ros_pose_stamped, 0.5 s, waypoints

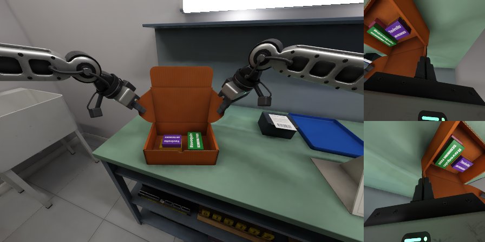R 531 -135 1026, 31 27 -91, -65 76 0, 2. L 527 164 1026, 46 -38 -80, 64 77 0, 2. Base. Head 1 34. Camera 128 2 1249, 83 2 -56, 3 -100 0
right_pose: {position: {x: 0.5314, y: -0.1352, z: 1.0263}, orientation: {x: -0.340, y: 0.916, z: 0.074, w: 0.198}}
right_gripper: {position: 0.0023}
left_pose: {position: {x: 0.5267, y: 0.1644, z: 1.0255}, orientation: {x: 0.322, y: 0.894, z: -0.105, w: 0.295}}
left_gripper: {position: 0.0020}
base: {forward: 0.0000, left: 0.0000, turn_left: 0.000}
head: {pan: 0.026, tilt: 0.599}

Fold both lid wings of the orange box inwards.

right_pose: {position: {x: 0.5162, y: -0.1103, z: 1.0236}, orientation: {x: -0.107, y: 0.967, z: 0.024, w: 0.229}}
right_gripper: {position: 0.0001}
left_pose: {position: {x: 0.5119, y: 0.1400, z: 1.0230}, orientation: {x: 0.094, y: 0.940, z: -0.030, w: 0.327}}
left_gripper: {position: 0.0000}
head: {pan: 0.024, tilt: 0.599}
